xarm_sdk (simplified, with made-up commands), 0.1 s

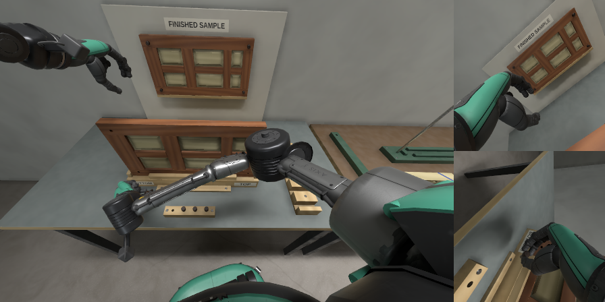R 445 148 839, 58 -39 -71, 41 90 -16, 8, tips 15 33 124, 24 57 125, 7 55 126, -10 41 60, -21 40 54. L 626 117 1145, 38 -20 -90, -80 41 -43, 42, tips 15 -18 124, 23 -75 125, 6 -75 125, -10 -40 66, -22 -39 60. Base. Head -18 41. Camera 122 -26 1325, 65 -23 -72, -31 -95 3
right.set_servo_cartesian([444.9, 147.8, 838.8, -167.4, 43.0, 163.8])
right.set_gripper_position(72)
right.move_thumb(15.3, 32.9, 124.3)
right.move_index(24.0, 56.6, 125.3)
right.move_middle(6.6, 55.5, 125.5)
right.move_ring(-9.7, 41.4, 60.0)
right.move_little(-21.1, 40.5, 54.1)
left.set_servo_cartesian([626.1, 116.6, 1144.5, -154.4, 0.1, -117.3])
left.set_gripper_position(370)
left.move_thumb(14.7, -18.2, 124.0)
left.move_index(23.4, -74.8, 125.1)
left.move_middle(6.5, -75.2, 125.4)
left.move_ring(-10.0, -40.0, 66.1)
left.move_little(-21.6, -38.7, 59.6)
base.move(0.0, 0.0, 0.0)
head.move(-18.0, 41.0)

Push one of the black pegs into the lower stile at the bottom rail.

right.set_servo_cartesian([453.5, 159.0, 839.1, -161.2, 50.1, 172.3])
right.set_gripper_position(0)
right.move_thumb(15.2, 37.6, 123.1)
right.move_index(22.7, 53.6, 124.3)
right.move_middle(5.7, 52.1, 123.8)
right.move_ring(-9.8, 41.6, 59.9)
right.move_little(-21.5, 40.6, 54.8)
left.set_servo_cartesian([625.8, 116.8, 1144.6, -154.4, 0.0, -117.3])
left.move_thumb(14.8, -18.6, 123.9)
left.move_index(23.4, -75.5, 125.0)
left.move_ring(-10.0, -40.0, 65.9)
left.move_little(-21.4, -38.6, 59.6)
